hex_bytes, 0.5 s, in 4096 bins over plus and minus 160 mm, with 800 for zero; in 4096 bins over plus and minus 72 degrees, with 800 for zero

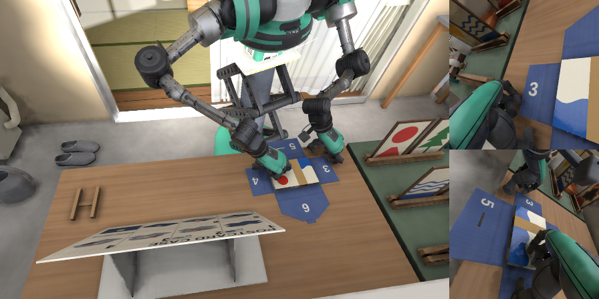R 160 683 435, -3 100 1, 99 4 -13, 29, tips 16 16 107, 16 76 107, 6 44 74, -10 40 66, -21 39 60. L 355 695 508, -2 99 17, -82 -11 56, 30, tips 16 -16 107, 16 -78 107, 6 -44 74, -10 -40 66, -22 -39 60. Base. Camera 695, 1 79 61, 100 -2 0

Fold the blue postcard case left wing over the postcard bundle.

800800800800800800A7C8008008007F780F80480080080080080080080080080080082A7697608A0823B11800800800800800800800800800800800800800800800800800800
